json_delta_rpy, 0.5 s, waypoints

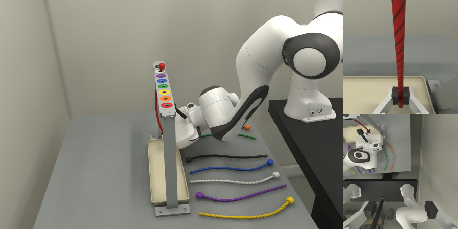R 479 -273 1321, 0 0 -100, 0 -100 0, 80. L 679 -31 858, 92 8 -38, 8 -100 0, 7. Camera 650 962 1494, 0 -87 -49, -100 2 -3

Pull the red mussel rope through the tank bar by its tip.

{"right": {"position": {"x": 0.1, "y": -0.1, "z": 0.0}}, "left": {"position": {"x": 0.6, "y": 0.7, "z": -6.7}, "rotation": {"roll": 0.2, "pitch": -0.1, "yaw": 0.2}, "grip": 0.01}}
